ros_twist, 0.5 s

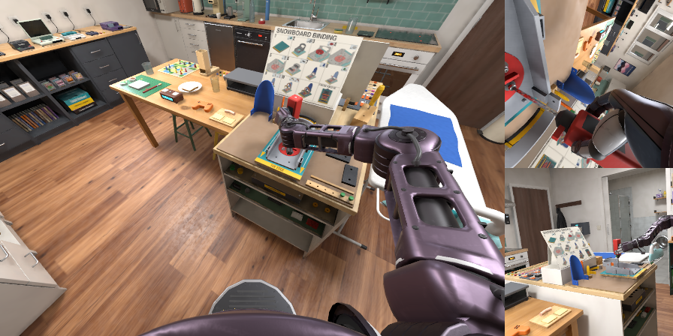R 719 -153 181, 73 -62 -29, 64 76 -3, 37, tips 13 12 105, 20 62 105, 6 61 105, -8 36 47, -18 35 43. Base. Head 0 50. Camera 129 -2 576, 64 0 -77, 0 -100 0

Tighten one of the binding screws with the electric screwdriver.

twist: {linear: {x: -0.001, y: 0.000, z: -0.010}, angular: {x: 0.00, y: 0.00, z: 0.00}}
gripper: {position: 0.022}
thumb: {thumb_x: 0.000, thumb_y: 0.000, thumb_z: 0.000}
index: {index_x: 0.000, index_y: 0.000, index_z: 0.000}
middle: {middle_x: 0.000, middle_y: 0.000, middle_z: 0.000}
ring: {ring_x: 0.000, ring_y: 0.000, ring_z: 0.000}
little: {little_x: 0.000, little_y: 0.000, little_z: 0.000}
cmd_vel: {linear: {x: 0.000, y: 0.000}, angular: {z: 0.000}}
head: {pan: 0.00, tilt: 0.00}
